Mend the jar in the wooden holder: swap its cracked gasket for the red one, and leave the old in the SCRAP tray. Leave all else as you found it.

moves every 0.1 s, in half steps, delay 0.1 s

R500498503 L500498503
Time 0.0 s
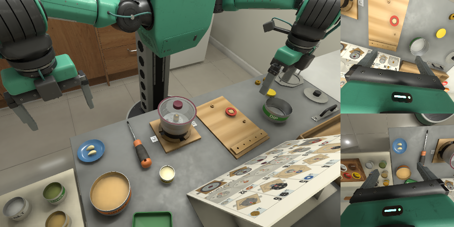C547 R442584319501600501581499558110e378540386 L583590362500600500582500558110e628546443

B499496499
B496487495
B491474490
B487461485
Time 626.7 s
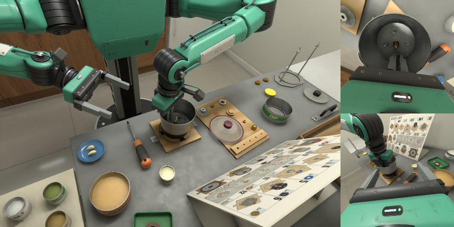C547 R469592342594526478477500403110e327554360 L501625354500600501442501419008e572554413

L503498503500500500510
L503498503500500500507
hold
hold
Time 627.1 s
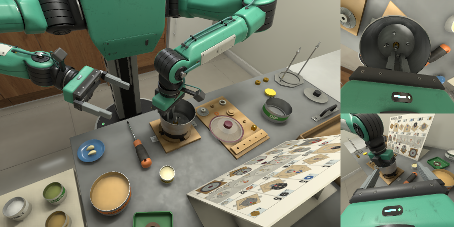C547 R469592342594526478477500403110e327554360 L502625354500600501442501419015e572555413

L500496503
L502486501
L504478501497492500500
L503484503497452500500
L502494504500410500500e494482500
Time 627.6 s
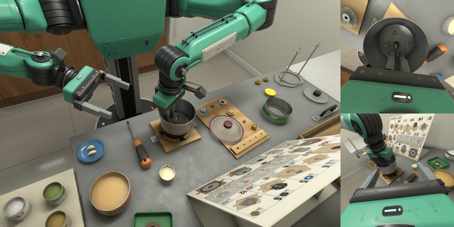C547 R469592342594526478477500403110e327555361 L502623353500600500444500417015e572553414

L500498503500390500500
L500496500500386500500
L500498503500386500500e494488498
L500498503500386500500e493480499
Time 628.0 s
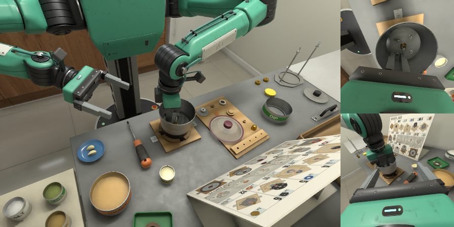C547 R469592342594526478477500403110e327555361 L502622353500600500513500401015e571550414

L500498503500386500500
L500498503500386500500e492480501
L502498501499386502500
L500498503500386500500e492480501
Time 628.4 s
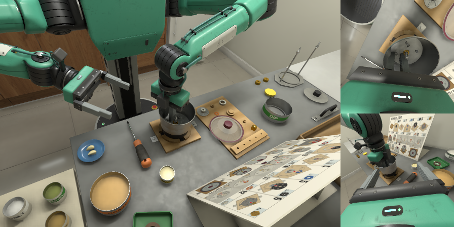C547 R469592342594526478477500403110e327555361 L502622353500600500588500452015e570546414

L500498503500386500500e487474500
L500498503500386500500
L500498503499386502500e489476501
L500498503499384502500
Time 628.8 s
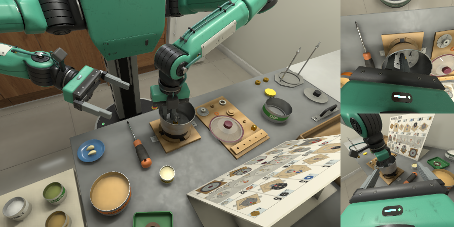C547 R469592342594526478477500403110e327555361 L502622353500600500594500533015e568540415

L500498503500386500500e484474500
L500498503500386500500
L502498501500386500500e479470500
L500500503500392500500
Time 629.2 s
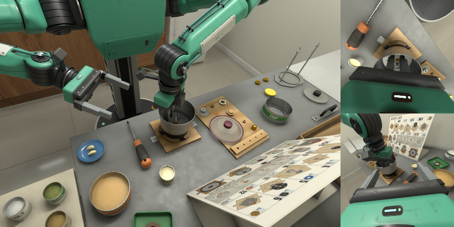C547 R469592342594526478477500403110e327555361 L502622353500600500548500588015e565535415

L499508504500432500500
L496516505499474502500
L497514503
hold
